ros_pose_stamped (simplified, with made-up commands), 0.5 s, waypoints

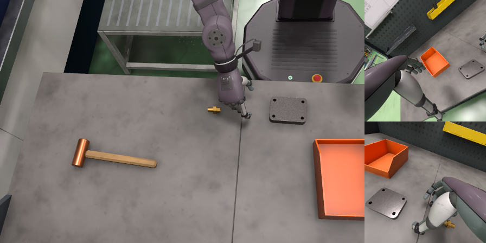R 604 -228 76, -5 34 -94, 100 -1 -6, 46, tips 15 -3 140, 15 79 141, 6 35 80, -9 32 70, -22 32 63. L 525 72 274, 0 0 -100, -100 0 0, 114, tips 15 24 137, 21 -109 141, 4 -109 140, -13 -110 136, -28 -111 118. Camera 1043 -202 1068, -34 -21 -92, -13 98 -17
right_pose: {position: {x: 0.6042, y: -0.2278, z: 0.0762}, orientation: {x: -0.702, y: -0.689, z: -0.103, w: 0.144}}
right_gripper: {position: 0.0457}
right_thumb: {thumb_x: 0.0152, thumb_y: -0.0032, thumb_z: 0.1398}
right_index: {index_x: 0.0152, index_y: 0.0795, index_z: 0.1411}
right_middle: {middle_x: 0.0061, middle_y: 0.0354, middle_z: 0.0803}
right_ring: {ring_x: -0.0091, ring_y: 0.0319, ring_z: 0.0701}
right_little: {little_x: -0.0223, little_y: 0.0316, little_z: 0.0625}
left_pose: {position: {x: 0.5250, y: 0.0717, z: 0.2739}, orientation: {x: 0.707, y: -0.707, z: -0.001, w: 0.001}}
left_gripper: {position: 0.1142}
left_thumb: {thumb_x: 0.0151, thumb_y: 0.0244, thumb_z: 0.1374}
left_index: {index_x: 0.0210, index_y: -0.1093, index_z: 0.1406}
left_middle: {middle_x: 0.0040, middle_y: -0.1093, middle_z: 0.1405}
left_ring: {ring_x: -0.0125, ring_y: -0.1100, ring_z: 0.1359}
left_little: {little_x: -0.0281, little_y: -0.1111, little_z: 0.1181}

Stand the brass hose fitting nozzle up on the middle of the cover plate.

right_pose: {position: {x: 0.6101, y: -0.3234, z: 0.0563}, orientation: {x: -0.675, y: -0.645, z: -0.213, w: 0.290}}
right_gripper: {position: 0.0283}
right_thumb: {thumb_x: 0.0152, thumb_y: 0.0107, thumb_z: 0.1399}
right_index: {index_x: 0.0156, index_y: 0.0633, index_z: 0.1386}
right_middle: {middle_x: 0.0066, middle_y: 0.0354, middle_z: 0.0778}
right_ring: {ring_x: -0.0092, ring_y: 0.0324, ring_z: 0.0685}
right_little: {little_x: -0.0224, little_y: 0.0321, little_z: 0.0611}
left_pose: {position: {x: 0.5253, y: 0.0717, z: 0.2736}, orientation: {x: 0.707, y: -0.707, z: -0.001, w: 0.000}}
